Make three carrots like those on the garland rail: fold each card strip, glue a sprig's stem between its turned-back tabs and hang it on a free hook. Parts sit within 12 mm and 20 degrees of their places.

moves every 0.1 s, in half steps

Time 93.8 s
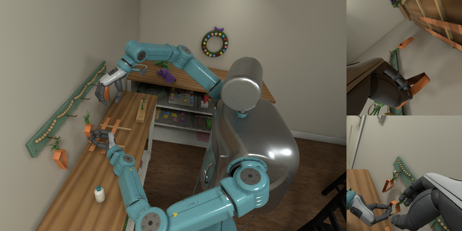C538 R452616406499599486413492452031t515524625i521570626m504570625e522588475 L430662394402508519482517403000t515458623i520448624m503449625e508646300

R506488519 L466516493
R503496507 L488510496
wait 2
R501500498
hold
L498500499
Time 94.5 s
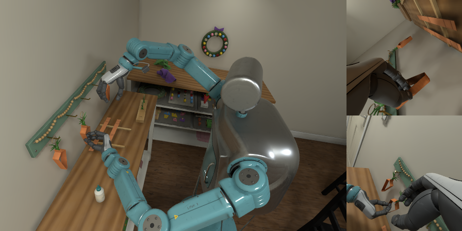C538 R453615407498599488414492449031t515524625i521570626m504570625e523588476 L427664394402508520481518403000t515458623i520448624m503449625e510652302

L488500499
L477502501500500503500
L473502503e511532530
L476508500e508526527
L478506500e499506519
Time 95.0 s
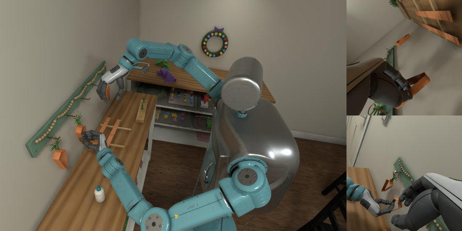C538 R453615407498599488414492449031t515524625i521570626m504570625e523587476 L421665394402506520481518403000t515458623i520448624m503449625e512657307

L481510499e491490513
L482508502500500500500e483476510
L482508502
L482510502
L483510500
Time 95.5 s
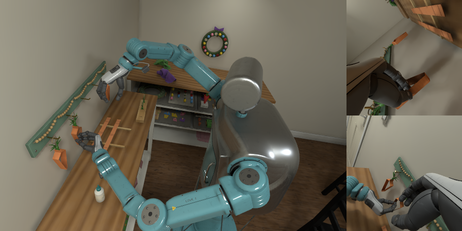C538 R453615407498599488414492449031t515524625i521570626m504570625e523588476 L417667394402506520481518403000t515458623i520448624m503449625e508652310

L488512499
L494514501t502474488i499519490m502511494
L499512502t501491497i500507497m501504498
Lt500501500i500499500m499500500
Li500498500m496499500
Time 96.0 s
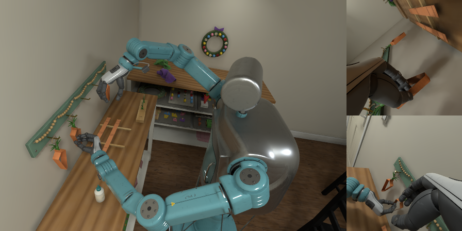C538 R453615407498599488414492449031t515524625i521570626m504570625e523588476 L415669394402506520481518403000t515460624i521448625m505448625e507650312

Lt500501500i500498500m498498500
Lt500501500i500498500m499498500
Lt500505500i500495500m500493499
Lt501507500i500494500m500493500
Lt501505500
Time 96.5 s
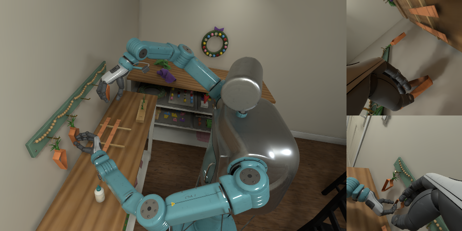C538 R453615407498599488414492449031t515524625i521570626m504570625e523588476 L415669394402507520481518403008t515465624i521442625m503442625e507650312

Li500498501m501498501
Lm501499500
hold
L501500498
L513500499
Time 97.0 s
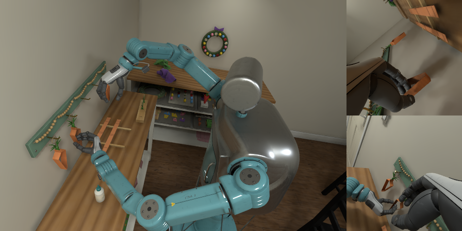C538 R453615407498599488414492449031t515524625i521570626m504570625e523588476 L416669394402507520481518403013t515467624i521440626m504439625e507650312

L527500499
L533496498
L531492497
L528490498e530542489
L530486499e514512480
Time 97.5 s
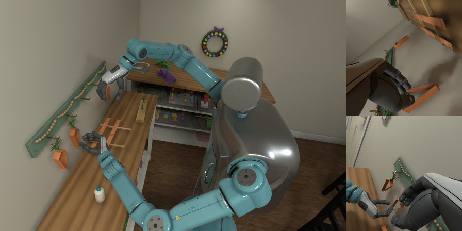C538 R453615407498599488414492449031t515524625i521570626m504570625e523588476 L424668394402507520481518404013t515467624i521440626m504439625e513660308

L534482500e494472464
L538480497e483450454
L531486495e488460465
L515494496
hold
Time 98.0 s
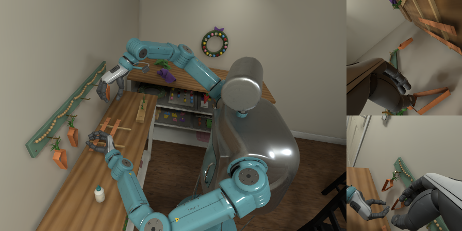C538 R453615407498599488414492449031t515524625i521570626m504570625e523587476 L430664393402506520481518403013t515467624i521440626m504439625e511652300

hold
hold
hold
hold
hold
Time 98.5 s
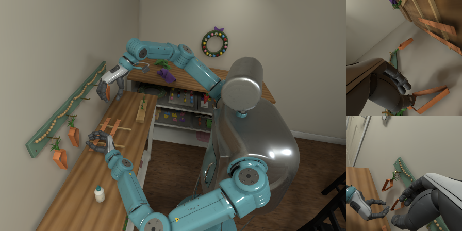C538 R453615407498599488414492449031t515524625i521570626m504570625e523587476 L430664393402507520481518403013t515467624i521440626m504439625e511653300

hold
hold
hold
hold
hold
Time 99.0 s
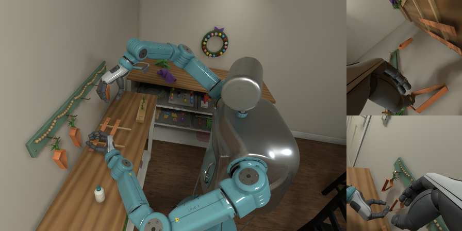C538 R453615407498599488414492449031t515524625i521570626m504570625e523587476 L430664393402507520481518403013t515467624i521440626m504439625e511653300

hold
hold
hold
hold
hold
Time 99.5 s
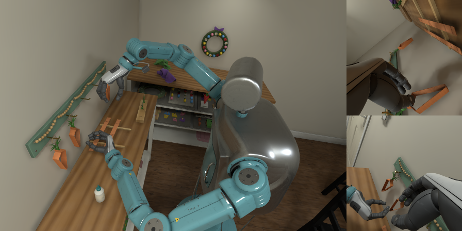C538 R453615407498599488414492449031t515524625i521570626m504570625e523587476 L430664393402507520481518403013t515467624i521440626m504439625e511653300

hold
hold
hold
hold
hold
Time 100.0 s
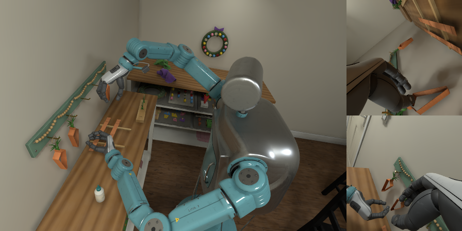C538 R453615407498599488414492449031t515524625i521570626m504570625e523587476 L430664393402507520481518403013t515467624i521440626m504439625e511653300

hold
hold
hold
hold
hold
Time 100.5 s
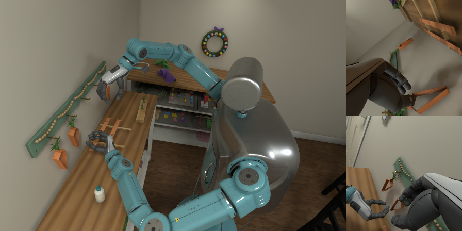C538 R453615407498599488414492449031t515524625i521570626m504570625e523587476 L430664393402507520481518403013t515467624i521440626m504439625e511653300

hold
hold
hold
hold
hold
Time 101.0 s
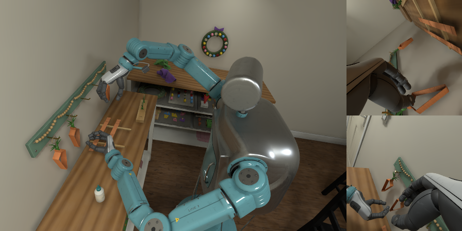C538 R453615407498599488414492449031t515524625i521570626m504570625e523587476 L430664393402507520481518403013t515467624i521440626m504439625e511653300

hold
hold
B500492500
B501478500
L501500506 B502468499
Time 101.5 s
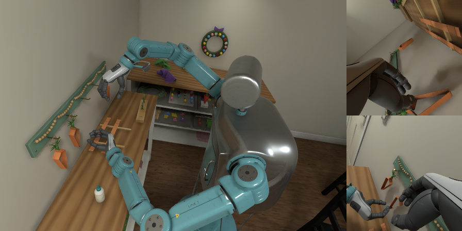C538 R453614410498599488414492449031t515524625i521570626m504570625e523587480 L430664396402506520481518404013t515467624i521440626m504439625e512653304

B502468499
B501480500
hold
hold
hold
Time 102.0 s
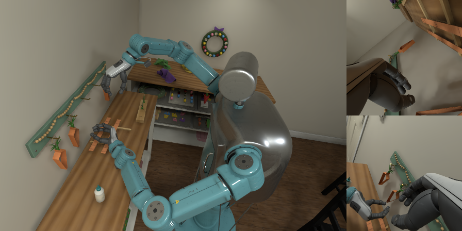C538 R453615420498599488414492449031t515524625i521570626m504570625e524587489 L431664406402506520481518403013t515467624i521440626m504439625e512652313

hold
hold
hold
hold
hold
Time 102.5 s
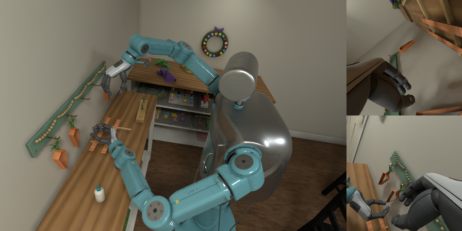C538 R453615420498599488414492449031t515524625i521570626m504570625e524587489 L431664406402507520481518403013t515467624i521440626m504439625e512653313

R488528511492490504500t500505500i500496500m500497500 L498496510505494489500t500504500i500496499m500496500
R474560523483478507500t500506500i500494500m500495500 L496494519510486478500t500507500i500493499m500493500
R462586537476468510500t500506500i500494500 L494494530513480470500i500493500m500494500
R457594541474464513500t500505500i500494500m500495500 L496498534517476465500
R460600543476464513500t500505500i500494500m500495500 L502498533521474463500
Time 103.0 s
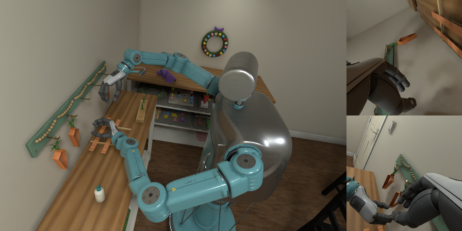C538 R445632427495595470430475433017t515531625i521562626m504564625e522605497 L430664411404527507501531405026t515474624i521433625m504433625e506645318

R462602547480466511500t500505500i500494500m500495500e495596504 L506500533524474466500
R469600554486470510500t500505500i500494500m500495500 L514504532527474468500
R477596557494474508500t500505500i500494500m500495500 L524508529531472470500
R490594564504480508500t500505500i500493500m500495500 L535512527534472475500
R499588568514484505500t500505500m500495500 L543516525537474482500e517546539
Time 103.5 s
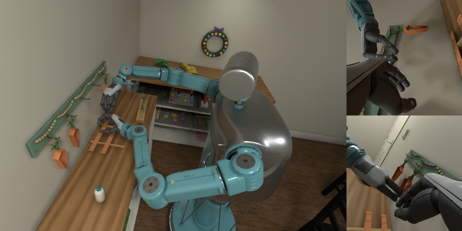C538 R440658442496593463449467421001t515538625i521553626m504556625e520625495 L436667419414551496534551421026t515474624i521432625m504432625e506648330

R510582573525492503500t500506500i500496499m500495500 L554522523538474488500e524554536
R519574574533498501500m500495500 L562526519540472491500e532562537
R527568580539504500500t500505498i499496498m500499499 L569530516541472497500
R530566579543508498500t501505498m500500499 L569534516540474501500
R516576565540510499500e518496523 L554548523537476504500
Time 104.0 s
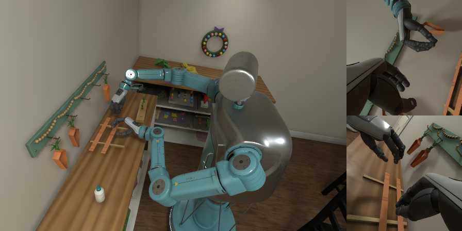C538 R445677463497600494447493415000t515542624i521551625m504552624e526628502 L453675424418557497552572453026t515474624i521432625m504432625e515664339

R497588547530508499500i500496499e498508496 L530560531529480503500e542540559
R479586527517504500500t501504499 L500558532518488503500e515508555
R472572512 L479548527509494501500e499490543
R480540501 L478524514
R493514500
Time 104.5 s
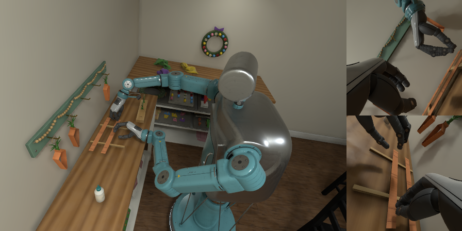C538 R441694468497600505445502416000t515542624i521551626m504552624e523632497 L452686430417556496554578467026t515474624i521432625m504432625e520668351

L499500502
hold
hold
R500516497i500497498 L491514496
R499530494 L485524494
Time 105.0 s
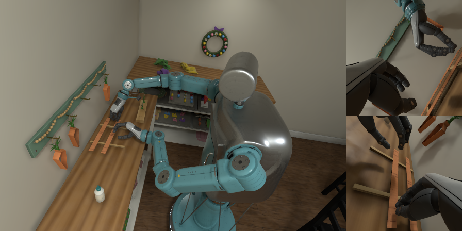C538 R441696468497600505445502416000t515542624i522551625m504552624e522633497 L451688429417556496554577467026t515474624i521432625m504432625e520668352

R499532494i500497499 L488522496498502499500
R500522497
R500516500
R500514500
R500510500 L498500499
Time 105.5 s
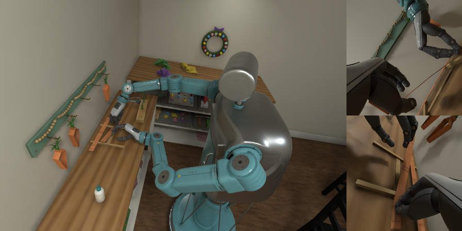C538 R441701467496600505445502416000t515542624i522551626m504553625e522636495 L450690429417556497554577466026t515474624i521432625m504432625e521668352

Rt500503499
hold
hold
L484496501
L469494503499500502500
L462494503
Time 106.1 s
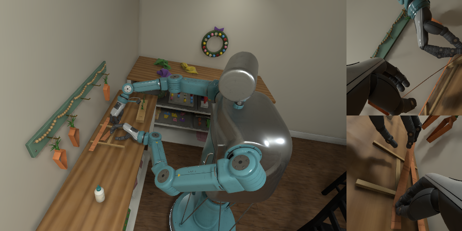C538 R441701467496600505445502416000t514542624i522551626m504553625e522637494 L446689429417556497553577465026t515474624i521432625m504432625e520667353

L463498504
L468498504
L472498502
Ri499498499
hold
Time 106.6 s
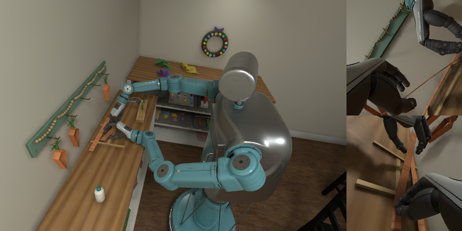C538 R441701467496600505445502416000t514542624i522551626m504553625e522637495 L439688430417556496553577465026t515474624i521432625m504432625e519664356

Rt501503498 L500500500
Ri500498499 Lt500496500i500505500m500504500
hold
Rt501503499 Li500505500m500505500
Lt500497500i500505500m500505500
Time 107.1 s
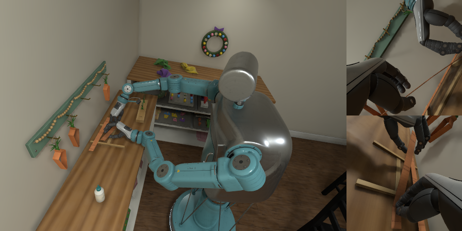C538 R441701467496600505445502416000t514542624i522551625m504553624e522637495 L439688430417556497553577465018t515470624i521438625m504437625e519664356

Lt500497500
hold
Lt500499500m499500500
Lt500495498i500505498m500502499
Lt500500501i501500500m500501500
Lt500497500i500502500
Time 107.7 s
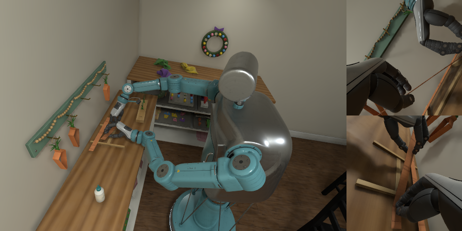C538 R441701467496600505445502416000t514542624i522551625m504553624e522637495 L439688430417556497553577465008t516466623i521443624m504441625e519664356

Lt501489497i500507498m500503499
Lt500500501i500498500m500499500
R500496500 Lt499503501i500500501m500504501
R500486500 Lt500497499i500502499m500501499
R500474500 L500498500t502479492i499515495m500507497
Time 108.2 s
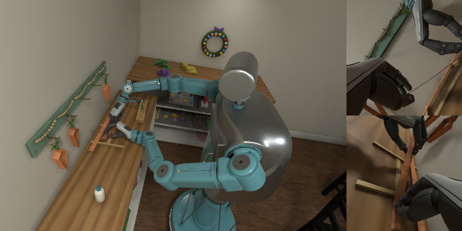C538 R441700467497600505445502416000t514542624i522551625m504553624e522636495 L439688430417556497553577465005t515464624i521444625m504443625e519664356

R500466500 L500496500t504465483i498523489m501511494
R500464500 L500496500t500505501i500496501m500498501
R500464497 L500494500t501492497i499506497m500502499
R501474498 L500490500t503478489i498515492m500507496e492490497
R500486500 L500486500t505468482i498522488m500511494e488486496
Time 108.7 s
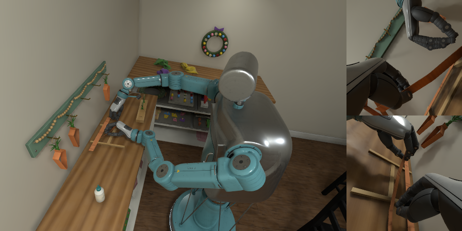C538 R441692467496600505445502416000t514542624i522551625m504553624e523632497 L439687430417556497553577465000t515458622i519447624m504445623e518663356

R507482507496500499500 L507474497502500501500t505470483e483484486
R519458515483500500500 L520456492504500501500i502523488m501509496e481486472
R532432520472498502500 L530446477510502502500
R542416517466498503500e545482558 L536450459521502505500
R542408503462496503500t501502499 L530464440530502506500
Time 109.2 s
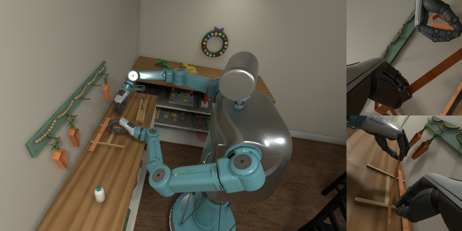C538 R447679470495599488446487417000t514542624i522551625m504553624e530629507 L444676426416554502551581471000t516457622i520447624m505446623e514662346

R540406484460496501500t501499500i500502500m500502500 L523478433534504507500
R538410466460496501500t500493501i500507501m500505501 L521490432536504508500
R537416448462498503500t500492501i500508501m500506501 L520494433536504508500e518518429
R533424432464498502500t500493500i500507500m500505500 L517494434535502510500e517512434
R528432422467498502500t501495500i500505500m500504500 L517496434535502510500
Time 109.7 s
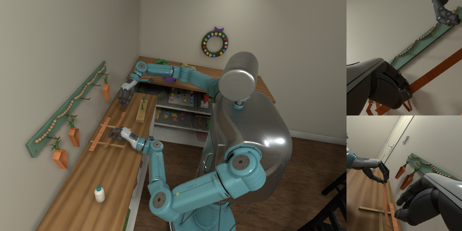C538 R457655458493589456449459425009t514535624i522559626m504558625e538629515 L450672409413545521545589496000t516457622i520447624m505446623e518666326

R526436418467496502500t501496500i500504500m500504500 L517496434536504508500
R524436417469496503500m500504500e500502500 L517494434536504508500
R523438414469498503500t500496500i499504499m500505500 L517494434536504508500
R525440412469498503500 L519496435534504507500
R520458416474498502500t500497500i500503500 L519496435534502507500e526500452
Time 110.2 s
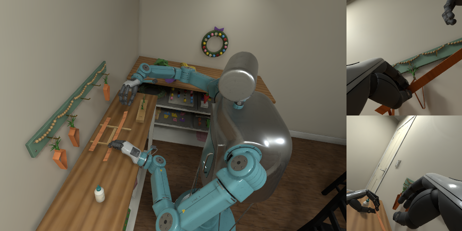C538 R463638435493574433451438438020t515529624i521564625m504565625e539630515 L455670392412530536540589524000t516457622i520447624m505446623e525669311

R511488425482498502500 L517494434536502508500e524498456
R505506445 L515496440533502508500
R502508472496500499500 L513498450527502507500
L508496467518502505500
L504498483
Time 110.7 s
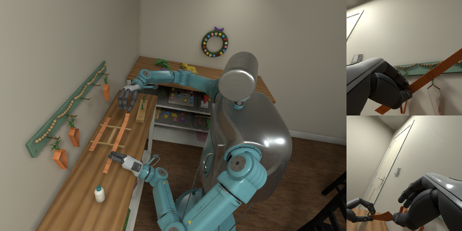C538 R465637423493568427452433443023t515528624i521566626m504565625e536633512 L458669379411515544536582545000t516457622i520447624m505446623e531669301

hold
R499502502
hold
R502500501
R510502500496506499500
R519504497493512500500t500502500i500497500m500498500
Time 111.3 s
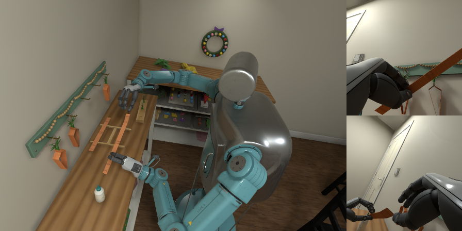C538 R465637423492567426451433445023t515528624i521566626m504565625e537634512 L458669378411514544535582546000t516457622i520447624m505446623e531669301

R517510490493510500500t500504500i500497500m500499500
R509514484496506499500t500502500m500498500
R500518478i500498500
R498516479t501504499i500496499m500498500
R499510487t500501500i500499500m501500500
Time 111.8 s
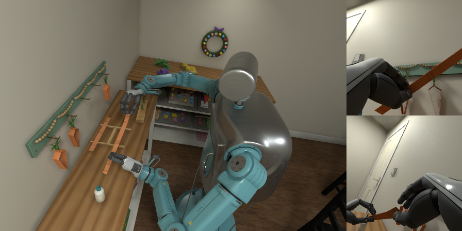C538 R467640420488564424448431450017t515531624i521563626m504563625e539636513 L458669378411514544535582546000t516457622i520447624m505446623e531669301

Rt500503499i500497499m500499499
Rt500499501i500499500m500498500
Rt500501500m500499500
Rt500504499i499497499m500499500
Rt500503500i500496500m500496500
Rt500503501
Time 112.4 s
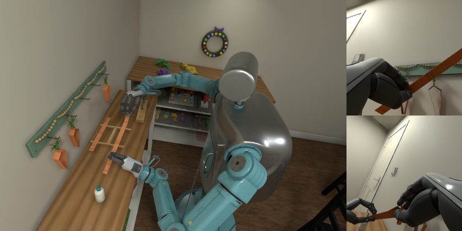C538 R467641419488564424448431450008t515535624i521557625m504560625e538636513 L458669378411514544535582546000t516457622i520447624m505446623e531669301

Ri500498501m500496501
Rt500503500i500496500m500496500
Rt500505500i500495500m500495500
Rt500505500i500495500m500494500
Rt500505500
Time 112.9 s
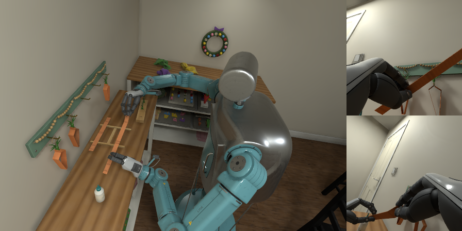C538 R467641419488564424448431450000t515539625i521553626m504553626e538636513 L458669378411514544535582546000t516457622i520447624m505446623e531669301

Rt500503499i500498499m500500499
Rt500507497i499496498m500500498
Rt501510496i499493497m500498498
Rt501510496
Ri499492497m500496499
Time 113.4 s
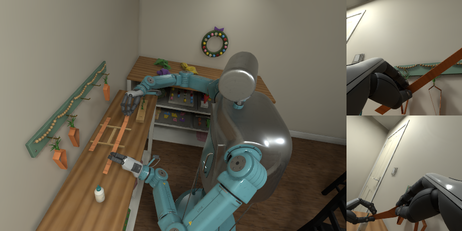C538 R467641419488564424448431450000t515541624i521552625m504553625e538636513 L458669378411514544535582545000t516457622i520447624m505446623e531669301

Lt505472484i499523486
R502504501m501497499 L502500501496502502500
R508512503506496499500t501510497i500493497 L506502502491502506500
R517522507508494499500 L510504500483504510500
R522532510508494499500 L513504499476506513500
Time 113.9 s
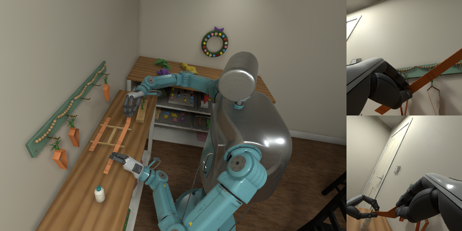C538 R469643419490567426449433446000t515540624i521552625m505552625e539636513 L460669378411513545533586540000t516457622i520448624m505446623e531669300

R525538510506494499500e516506511 L514502500472506515500
R526538508506492499500 L514504500472506515500
R520532502504494501500 L514504500472506515500
R513518492502494501500 L516504499472506515500e497478481
R505508482504494501500 L514504500472506515500
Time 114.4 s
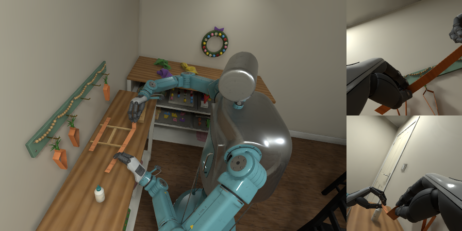C538 R475652420494570428452435441000t515540624i521552625m505552625e542639515 L464670378412513546521597513000t516457622i520448624m505446623e531665295

R500504476510492500500 L514504500470506515500
R501506474517490497500 L514506500471506514500
R502506472523490494500 L514504500472508515500
R504508473529490493500 L514504500472508515500
R505510472531488495500 L516504499472506515500
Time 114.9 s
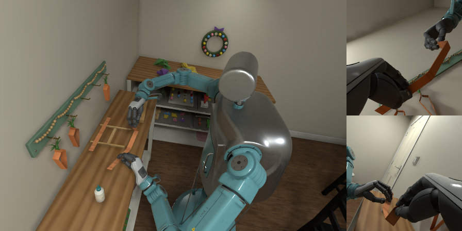C538 R476654414503582443456450426000t515540624i521552625m505552625e534632511 L468671378413513548507599486000t516457622i520448624m505446623e532660290

R507514473529488493500 L514504500472506515500
R508516474529490493500e463454469 L514502500472506515500
R509516472531490495500 L514502500472506515500
R509516472531490495500 L516504499471506514500
R511518474531492495500 L514504500471506514500
